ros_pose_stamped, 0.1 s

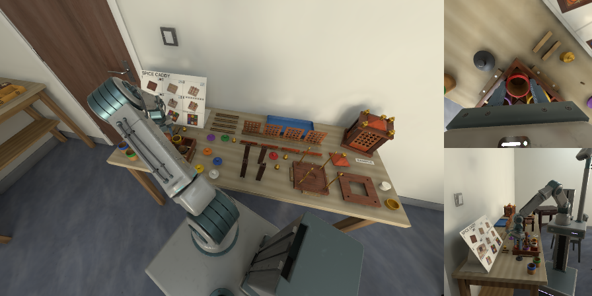R 586 -234 58, 0 0 -100, -39 -92 0, 50. Base. Head -55 52. Camera -33 89 743, 36 -50 -79, -82 -58 0
pose: {position: {x: 0.5856, y: -0.2341, z: 0.0578}, orientation: {x: 0.980, y: -0.198, z: -0.001, w: 0.001}}
gripper: {position: 0.0502}
base: {forward: 0.0000, left: 0.0000, turn_left: 0.000}
head: {pan: -0.953, tilt: 0.907}

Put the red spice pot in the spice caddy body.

pose: {position: {x: 0.5853, y: -0.2337, z: 0.0560}, orientation: {x: 0.980, y: -0.198, z: -0.001, w: 0.000}}
gripper: {position: 0.0402}
